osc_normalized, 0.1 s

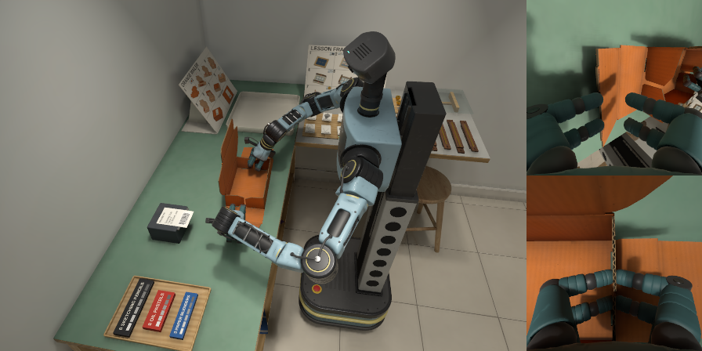R 475 -117 22, 50 2 -87, 3 -100 0, 0, tips 19 -6 106, 19 7 105, -19 6 106, -19 -6 106. L 457 227 43, 2 -60 -80, 2 -80 60, 23, tips 19 20 109, 19 -20 108, -19 -20 108, -19 20 109. Base. Camera 213 992 1027, 14 -72 -68, -99 -16 -3

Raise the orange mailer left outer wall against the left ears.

[0.000, 0.000, 0.000, 0.000, 0.000, 0.000, 1.00, 0.000, 0.000, 0.000, 0.000, 0.000, 0.000, 0.000, 0.000, 0.000, 0.000, 0.000, 0.000, 0.001, -0.004, 0.004, 0.000, 0.000, 0.000, 0.66, 0.000, 0.000, 0.000, 0.000, 0.000, 0.000, 0.000, 0.000, 0.000, 0.000, 0.000, 0.000, 0.000, 0.000, 0.000]
